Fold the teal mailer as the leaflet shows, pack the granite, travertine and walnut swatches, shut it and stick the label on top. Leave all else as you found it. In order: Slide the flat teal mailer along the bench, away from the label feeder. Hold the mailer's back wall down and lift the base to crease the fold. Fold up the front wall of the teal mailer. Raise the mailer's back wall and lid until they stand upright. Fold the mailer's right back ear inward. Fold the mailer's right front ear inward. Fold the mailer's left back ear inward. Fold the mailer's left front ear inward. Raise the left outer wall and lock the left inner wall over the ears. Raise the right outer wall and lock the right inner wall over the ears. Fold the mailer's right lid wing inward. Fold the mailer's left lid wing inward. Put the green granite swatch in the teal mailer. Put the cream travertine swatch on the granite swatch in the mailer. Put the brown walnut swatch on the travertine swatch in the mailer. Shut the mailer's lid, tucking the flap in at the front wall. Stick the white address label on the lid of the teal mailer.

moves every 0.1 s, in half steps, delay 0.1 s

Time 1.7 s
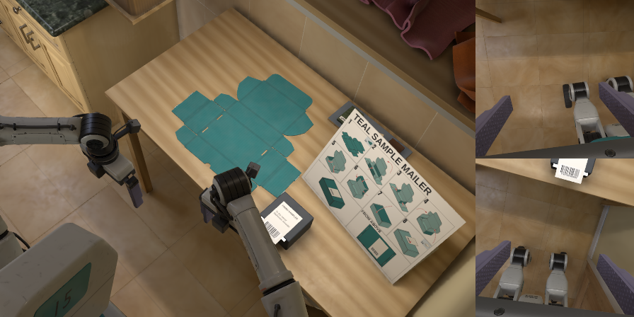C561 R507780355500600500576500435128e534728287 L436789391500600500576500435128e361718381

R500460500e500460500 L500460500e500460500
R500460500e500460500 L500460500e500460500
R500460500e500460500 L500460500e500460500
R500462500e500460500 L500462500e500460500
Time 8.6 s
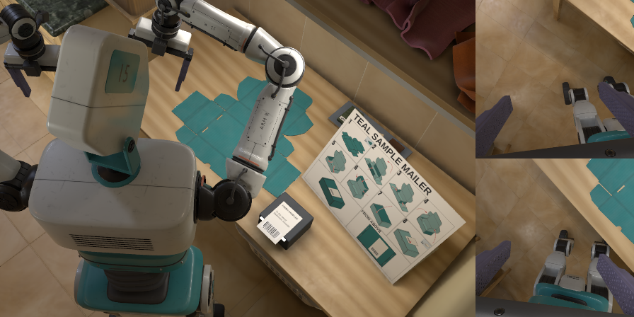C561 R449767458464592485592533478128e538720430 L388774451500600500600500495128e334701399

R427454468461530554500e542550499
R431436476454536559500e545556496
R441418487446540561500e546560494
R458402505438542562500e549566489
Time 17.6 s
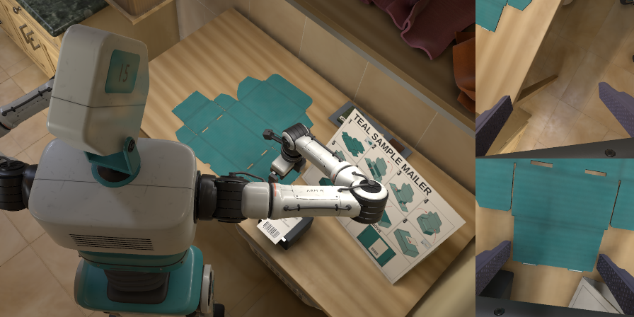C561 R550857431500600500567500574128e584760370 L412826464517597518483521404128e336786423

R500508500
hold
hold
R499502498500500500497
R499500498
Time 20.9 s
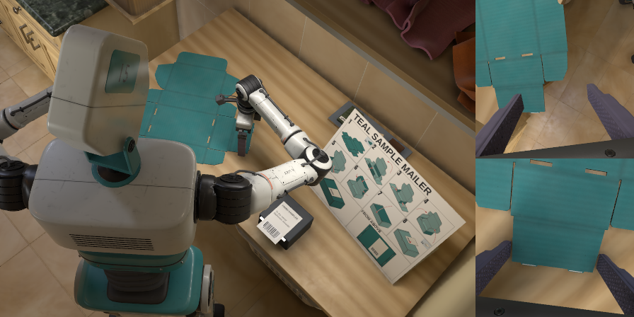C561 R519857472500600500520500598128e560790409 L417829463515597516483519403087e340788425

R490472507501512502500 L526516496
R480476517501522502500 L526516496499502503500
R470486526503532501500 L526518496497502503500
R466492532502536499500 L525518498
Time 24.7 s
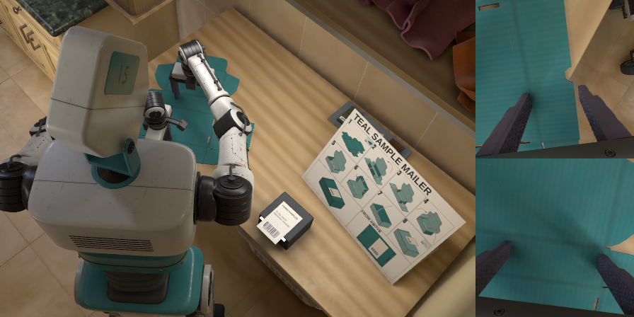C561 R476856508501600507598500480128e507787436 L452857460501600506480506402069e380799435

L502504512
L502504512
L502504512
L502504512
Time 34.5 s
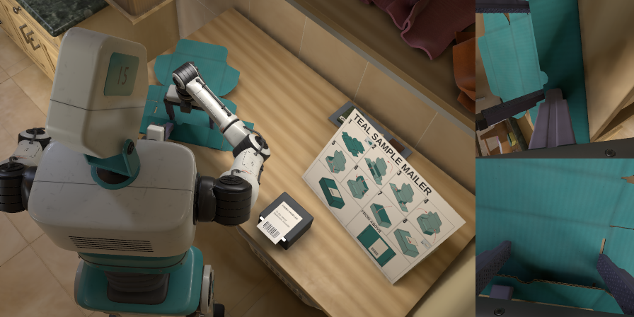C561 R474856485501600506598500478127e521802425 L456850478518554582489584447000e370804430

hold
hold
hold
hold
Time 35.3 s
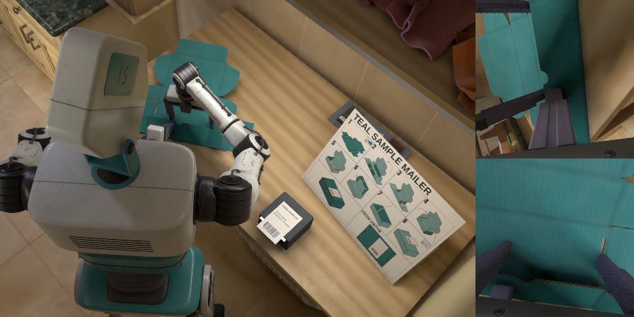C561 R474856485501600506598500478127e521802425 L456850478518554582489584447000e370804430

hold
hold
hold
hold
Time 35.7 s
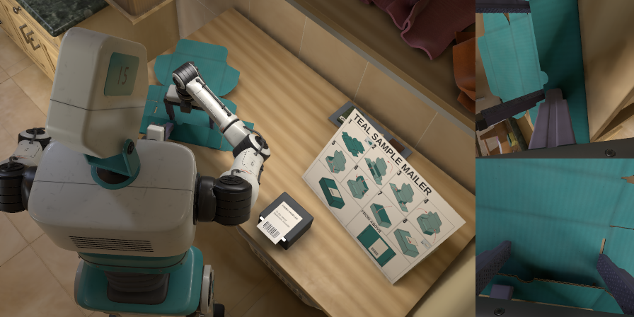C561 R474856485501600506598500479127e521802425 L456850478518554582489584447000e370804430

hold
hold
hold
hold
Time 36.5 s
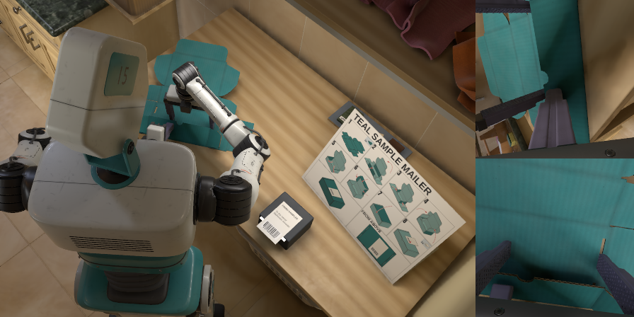C561 R474856485501600506598500479127e521802425 L456850478518555582489584447000e370804430

hold
hold
hold
hold
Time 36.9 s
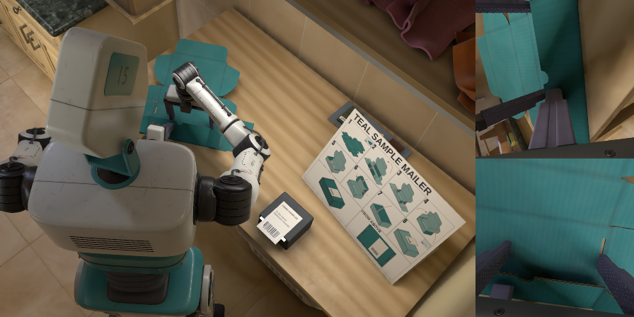C561 R474856485501600506598500479127e521802425 L456850478518555582489584447000e370804430

R502500499497500503460
R503480501497504505460
R509460510498514513460e520488502
R516454510496522522500e527488500
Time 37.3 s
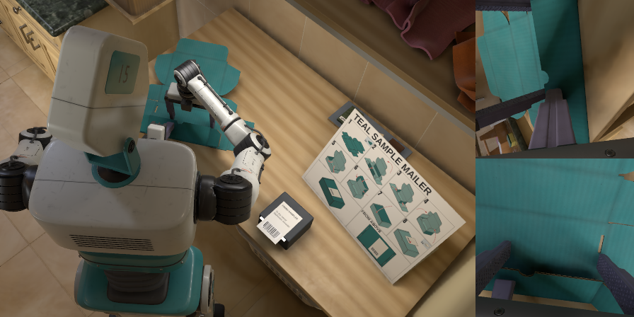C561 R474852486497600505596504474128e523801426 L456850479518554582489584447000e370804430

R524466509493528525500
R526478509491530526460
R529484506493530525460
R533488504493528523460
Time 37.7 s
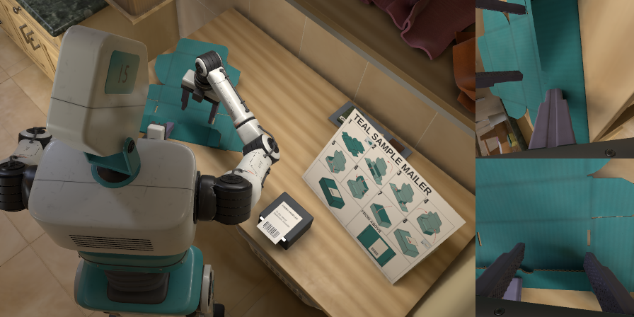C561 R479846487481598502588518455086e527800424 L456850479518554582489584447000e370803430

R533492504493528523460
R532492509493530525460
R533492506493530525465
R533490506493528523500
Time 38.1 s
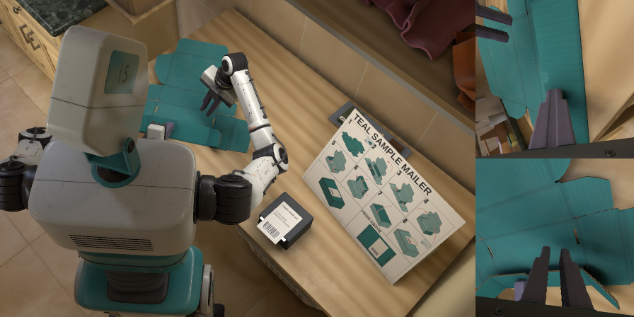C561 R486843488463593504571530437004e534803419 L456850479518554582489584447000e370803430

R534490508493528523500
R534492508493530523500
R534490508493530523500
R534490508495528525500
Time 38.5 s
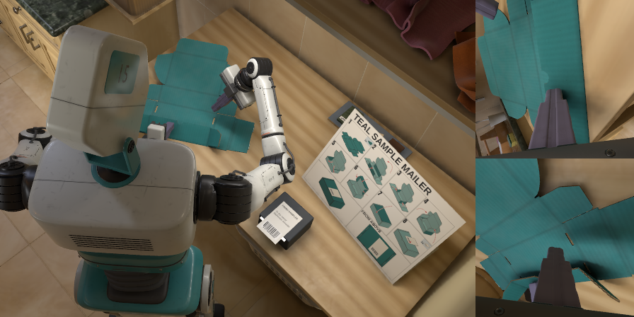C561 R494840490447584509546538420000e539806413 L456850479518554582489584447000e370803430

R535492510495528525500
R533494513493530523500
R533498517493530523500
R532502521493530525500
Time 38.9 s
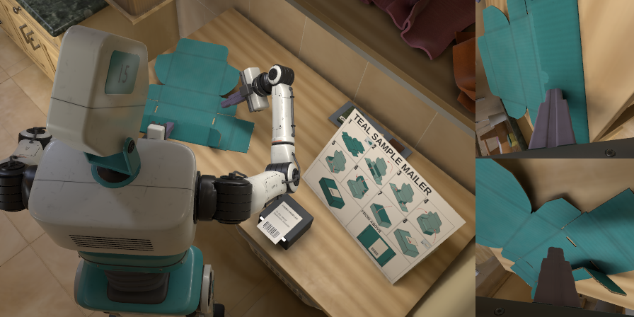C561 R501839492437575517523540411000e541808409 L456850479518554582489584447000e370803430

R533504523493530525500
R533504523493528523500
R533502525495528523500
R533504525495530523500
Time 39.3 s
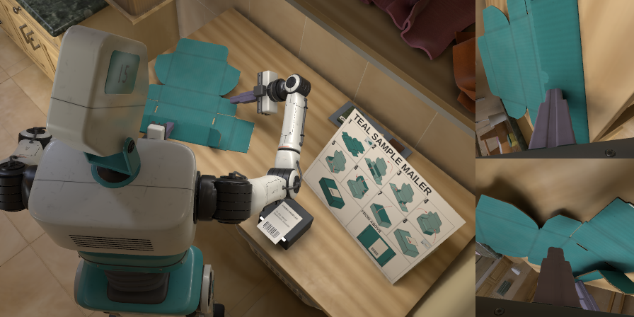C561 R508839497429564529496537407000e542810405 L456850479518554582489584447000e370803430

R533504523493530523500
R533502525493530525500
R535502525493530525500
R534506527493530523500
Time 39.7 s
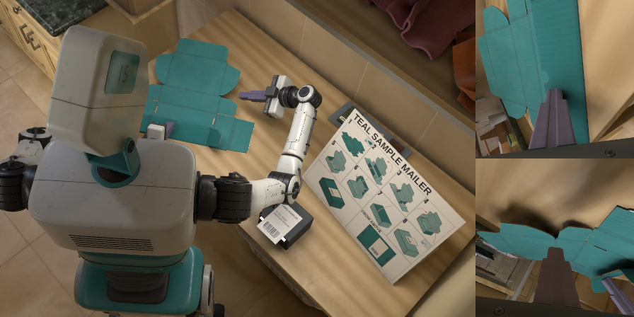C561 R516839502426551544466527410000e541812403 L456850479518554582489584447000e370803430

R523516541495530523500
R511530555495528523500
R503536564493528523500
R500540565495530523500
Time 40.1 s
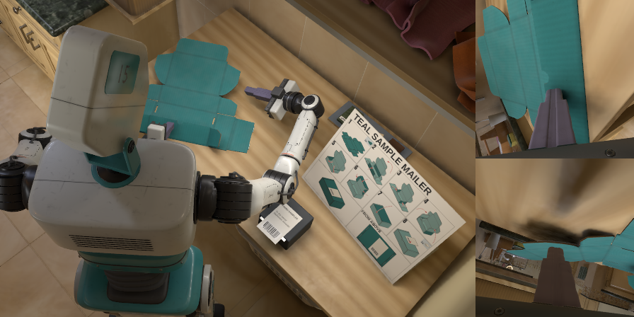C561 R519844513428540557443515419000e537812406 L456850479518554582489584447000e370803430

R486548561495524518500
R476552556497516511500
R480534536497510505500
R493514513498504501500
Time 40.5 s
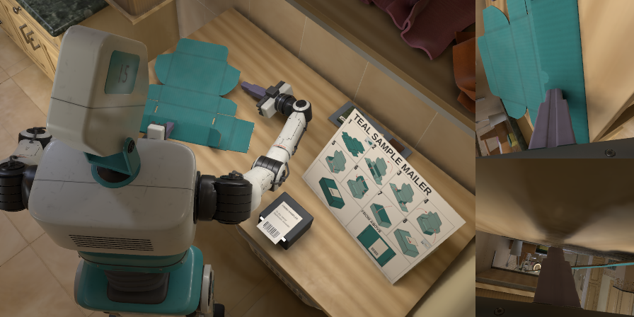C561 R516853523432534565433507426000e532809413 L456850479518554582489584447000e370803430

hold
hold
hold
hold
R501504502
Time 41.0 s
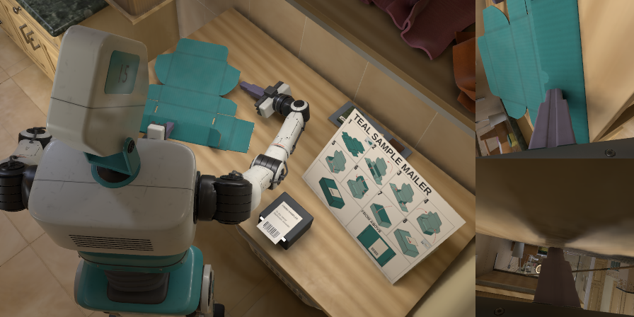C561 R516853524433535565432506427000e531809414 L456850479518554582489584447000e370803430

hold
hold
hold
R487502512500502500500
R474504523
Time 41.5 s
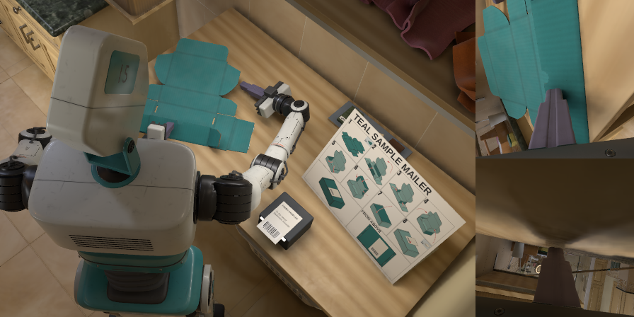C561 R516853524433535565432506427000e531809414 L456850479518554582489584447000e370803430

R469504520500502500500
R476496510499500498500
R483464486498492494500
R490430468498482488500
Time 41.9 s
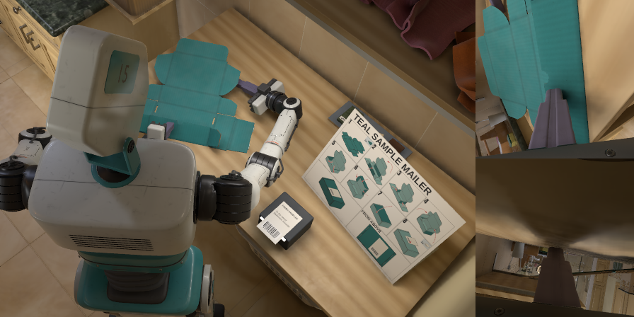C561 R510853527434535566431507428000e528809416 L456850479518554582489584447000e370803430

R489426459497474484500
R485440461499470484500
R486452462501468483500
R487458460501466483500
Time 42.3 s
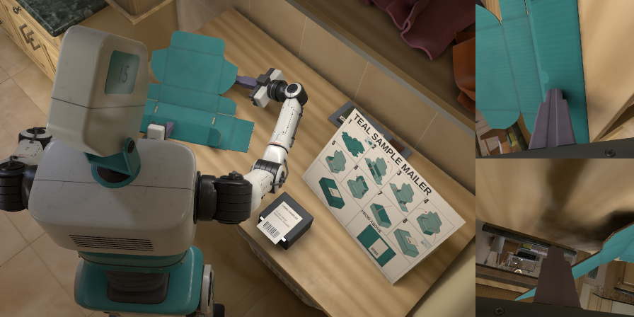C561 R507839519428544554446513417000e532810412 L456850479518554582489584447000e370803430

R489462457501466483500
R487468454501466483500
R485476452501466483500
R485482452501468483500
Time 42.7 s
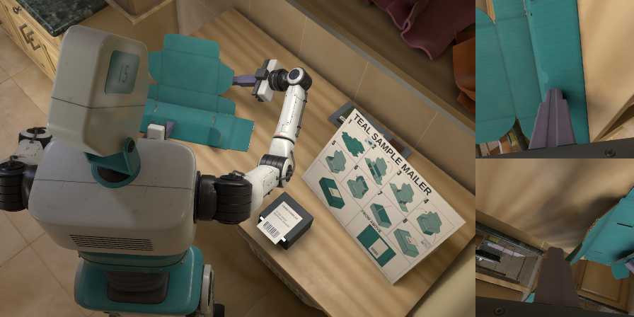C561 R505831510424554536470520407000e537806414 L456850479518554582489584447000e370803430

R482490449502470480500
R479496446503472476500
R471506434504474474500e515512474
R463514430504478472500
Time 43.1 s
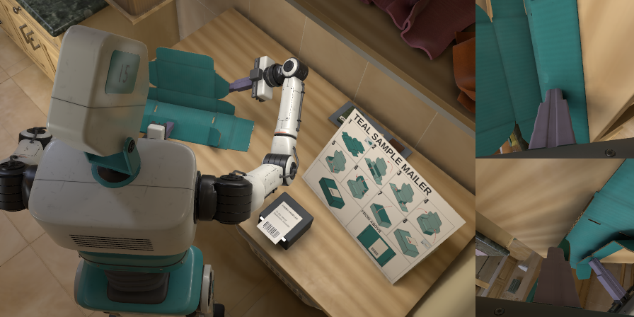C561 R501828497429567519498525403000e540806412 L456850480518554582489584447000e370803430

R456528461505484469500
R453536502506486473500
R467528517503492484500
hold
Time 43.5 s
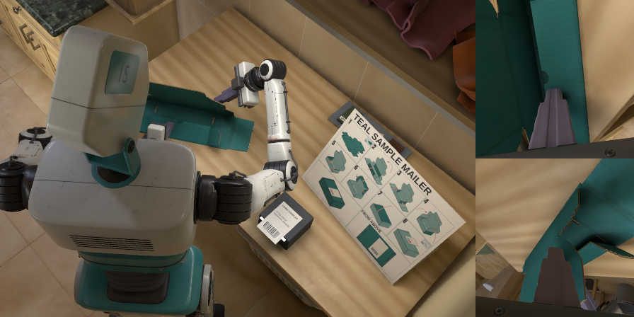C561 R493832490441579515514528405000e539807411 L456850480518554582489584447000e370803430

hold
R500504500498500501500
hold
hold
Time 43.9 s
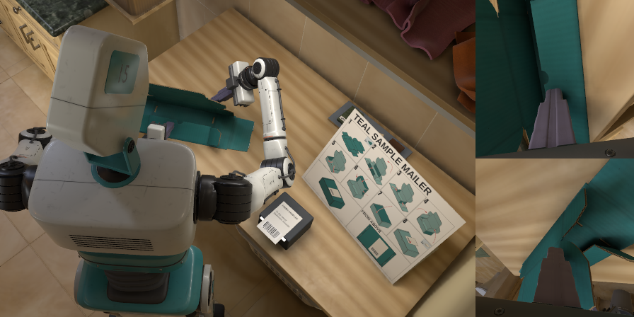C561 R492834491443581515515528405000e538807412 L456850480518554582489584447000e370803430

R485516505503494491500
R470528505507488481500
R458536507508486479500
R458534507510486478500
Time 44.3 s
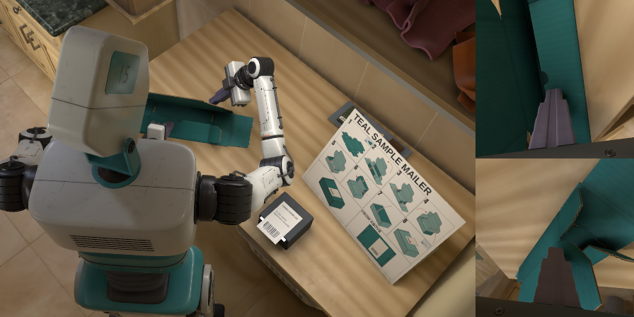C561 R490836491448584514521529407000e537806413 L456850480517554583489584448000e370803430

R464532499510488480500
R477530493510490480500
R482530491509492482500
R482536489509492481500
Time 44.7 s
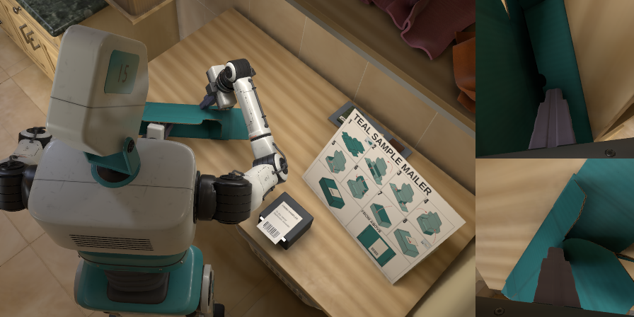C561 R483842491462591518535532412000e533808414 L455850480517554583489584448000e370803430

R479546481508486479500
R479554473507478477500
R479560473507472481500
R478568471503470489500
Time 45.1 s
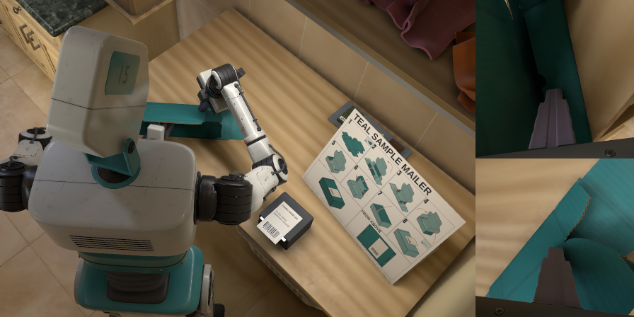C561 R482844490474593524547534419000e534808413 L456851480517553583489585448000e370803429

R481572473494478495500
R483576472
R483574474
hold
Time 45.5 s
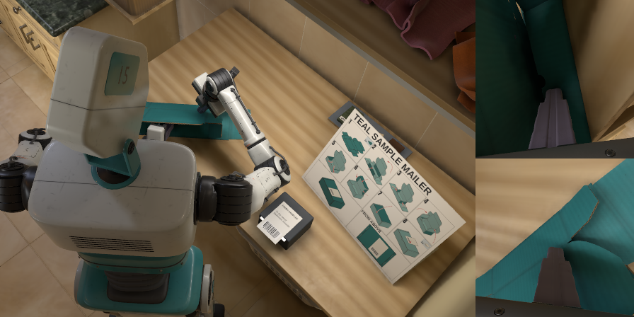C561 R481844490476593528559537428000e535808412 L456851480518552583489585449000e370804429

hold
R482570476
hold
hold
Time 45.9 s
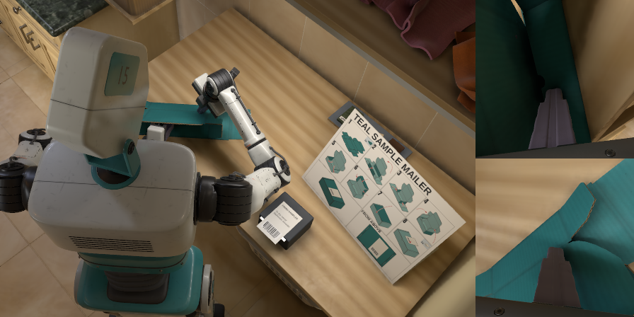C561 R481845489475593527559537428000e535808412 L456851480518552584489585449000e370804429

hold
hold
hold
hold
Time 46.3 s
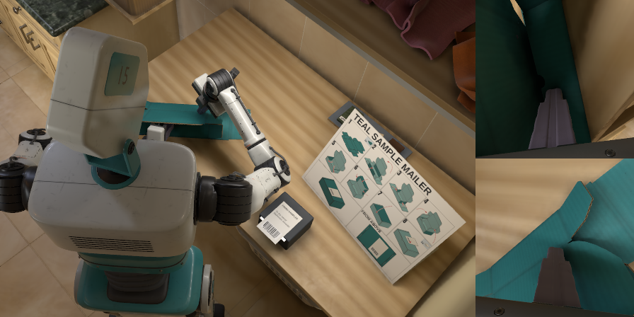C561 R481845489475593527559536428000e535808412 L456851480518552583489585449000e370804429

hold
hold
hold
hold
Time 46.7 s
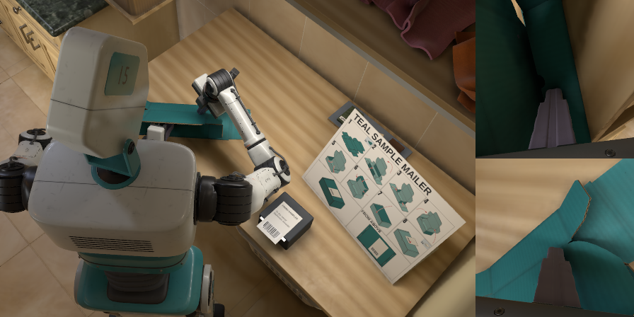C561 R481845489476593527559536428000e535809412 L456851479518552583489585449000e370804429

hold
hold
hold
hold
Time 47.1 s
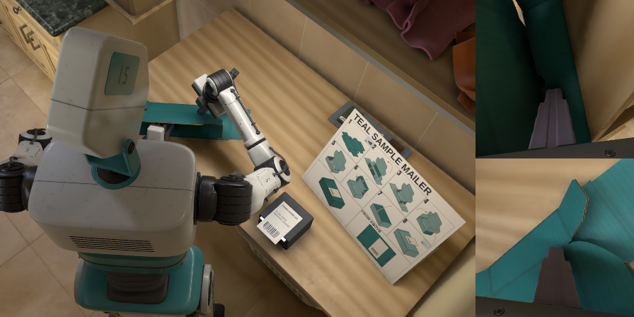C561 R481846489476593526559536428000e535809412 L456851479518552583489585449000e370804429

hold
hold
hold
hold
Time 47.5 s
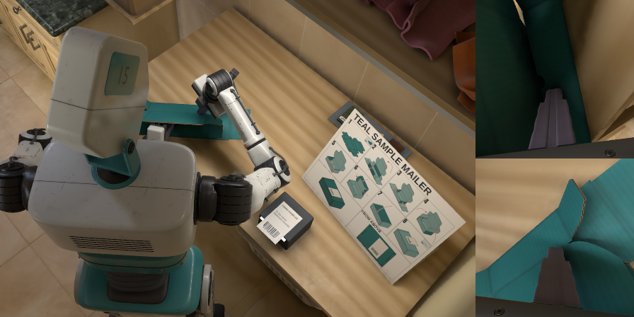C561 R481846489476593526559536428000e535809412 L456851479518552583489585449000e370804429

hold
hold
hold
hold
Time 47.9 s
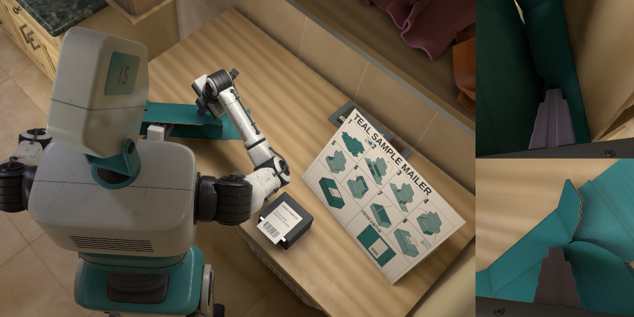C561 R481846489476593526559535428000e535809412 L456851479518552583489585449000e370804429

hold
hold
hold
hold
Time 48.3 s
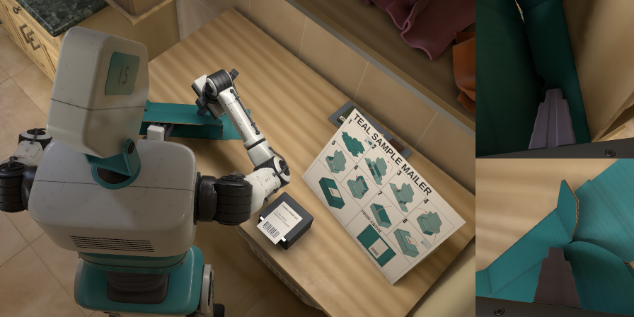C561 R481847489476594526559535428000e535809412 L456851479518552583489585449000e370804429

hold
hold
hold
hold
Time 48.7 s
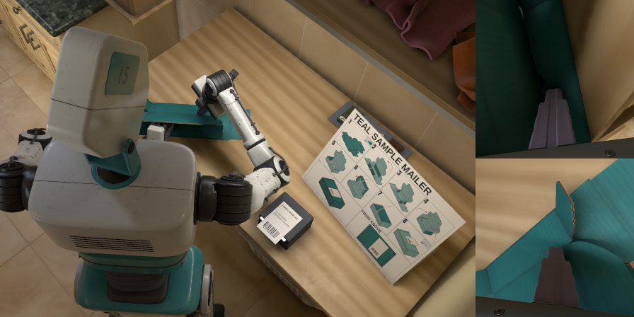C561 R481847488476594525560535428000e535809412 L456851479518552583489585449000e370804429

hold
hold
hold
hold
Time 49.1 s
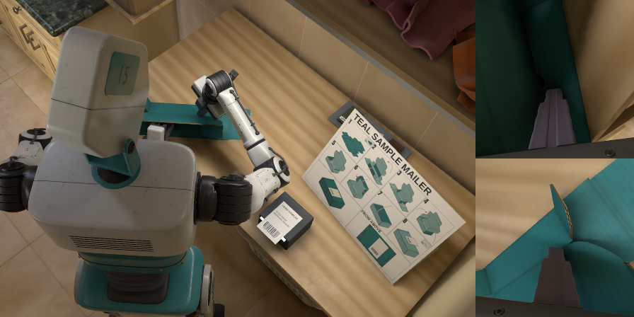C561 R481848488476594525560534428000e535809412 L456851479518553583489585449000e370804429

hold
hold
hold
hold
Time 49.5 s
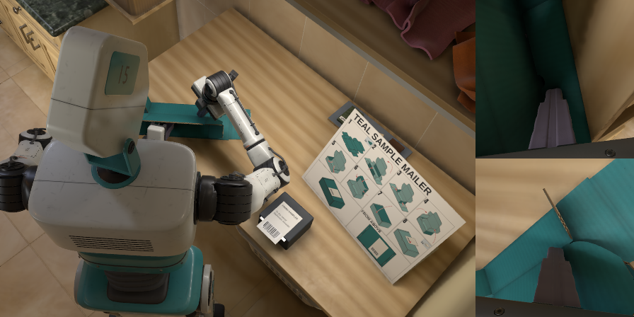C561 R481848488476594525560534427000e535809412 L456851479517553583489585448000e370804429

hold
hold
hold
hold
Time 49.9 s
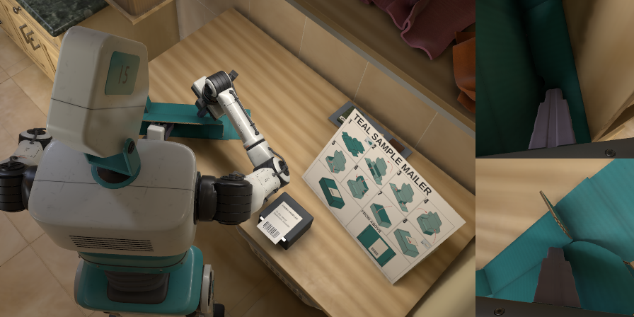C561 R481848488477594525560534427000e535809412 L456851479517553583489585448000e370804429

hold
hold
hold
hold
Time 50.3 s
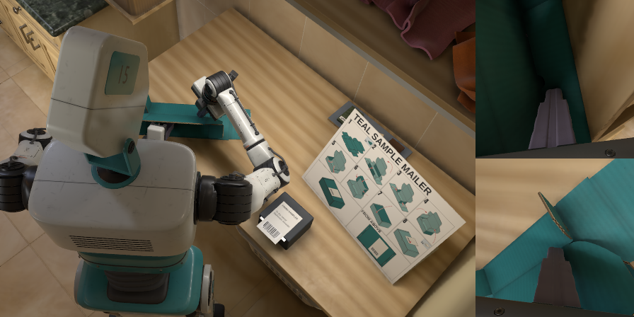C561 R481848488477594525560534427000e535809412 L456851479517553583489585448000e370804429

hold
hold
hold
hold
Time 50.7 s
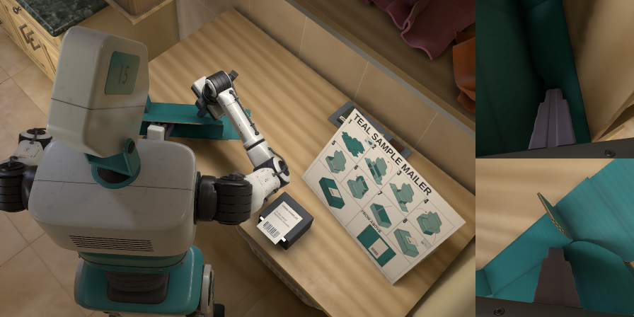C561 R481848488477594525560534427000e535809412 L456851479517553583489585448000e370804429

hold
hold
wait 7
R489518493495488506500
R493496504499478509500
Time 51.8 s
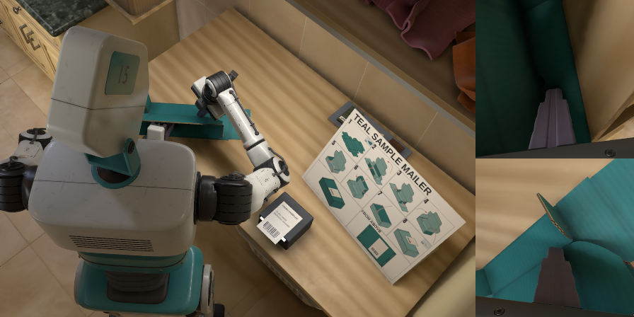C561 R481848488476594525560534428000e535809412 L456851479517553583489585448000e370804429

R501482516504474511500
R510474531507472515500 L499516498490502501500
R522476543507472515500 L499506498480502504500
R526484550506474513500 L496492495469500508500
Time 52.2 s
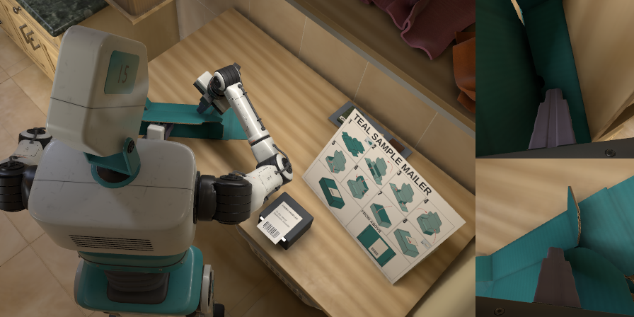C561 R482844493463591522570542442000e537805415 L456851479518556581488583446000e370802430

R528494550506476511500 L491482480463500510500
R532504549505476509500 L490478461463500508500
R552512553509482508500 L488486449463500508500e504480518
R568518556511490507500 L490490442463500508500
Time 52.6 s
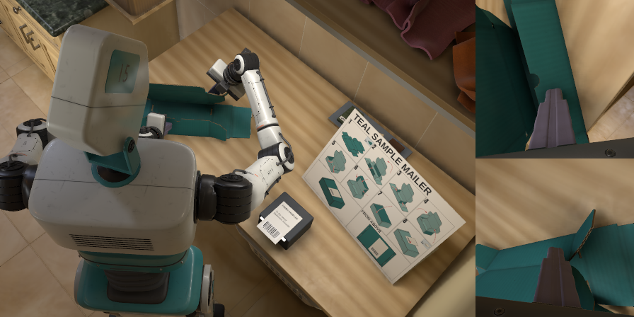C561 R489843504453587517576550458000e537799421 L454846474514576564484565426000e370797435

R570514541508506506500 L498468442463500503500
R559512519506524505500 L507446448464502499500
R552512507504532505500 L505460469476502497500
R548510506504532505500 L503488489
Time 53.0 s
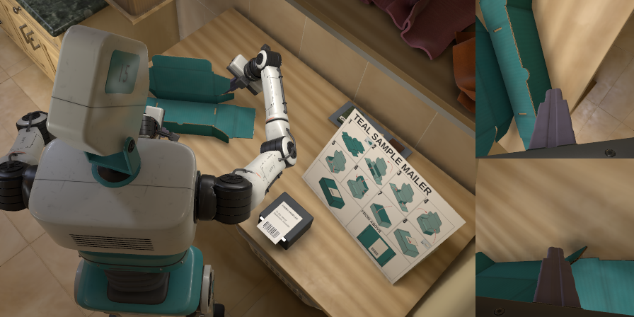C561 R502846511450583525569556454000e541799418 L454838463514590542483544412000e372794437

R531506505503520501500 L499502498
hold
hold
hold
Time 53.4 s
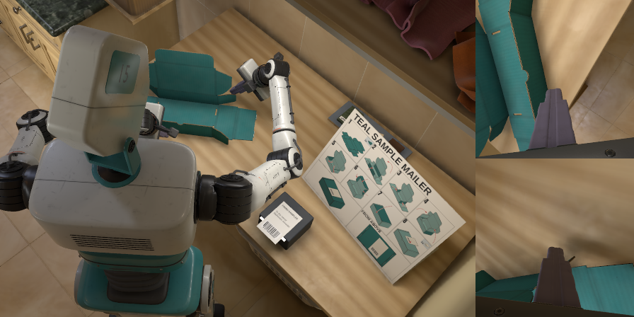C561 R508846512453582532563557447000e543801415 L454837462514590540483542411000e372794437

hold
hold
R497502499 L499502498
hold
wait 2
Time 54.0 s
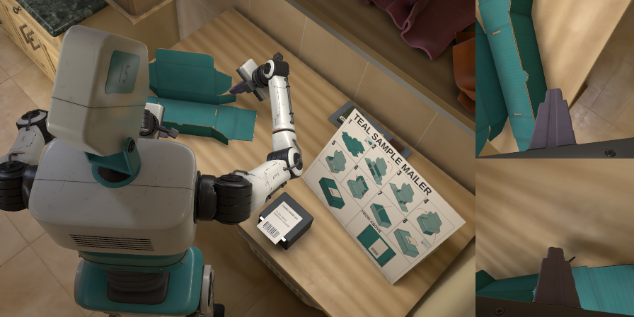C561 R507847512453582532563557447000e543801415 L454838462514590540483542411000e372794437

L512500511487498498536
L523498520471498494500
L529494524466500492500
L529494524466500492500
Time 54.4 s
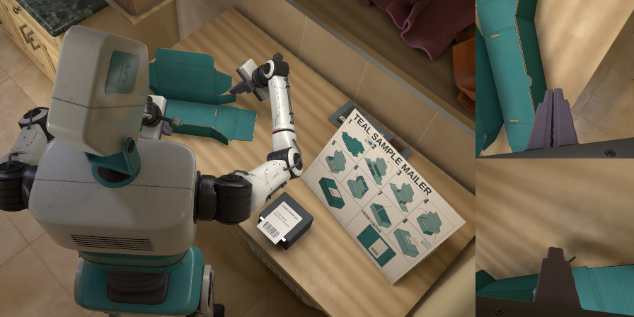C561 R507847512453582532563557447000e543801415 L458837465517595525485527405022e375793439

L529492524466500492500
L529494526468500491500
L531502532474498491500
L530516537481498493500
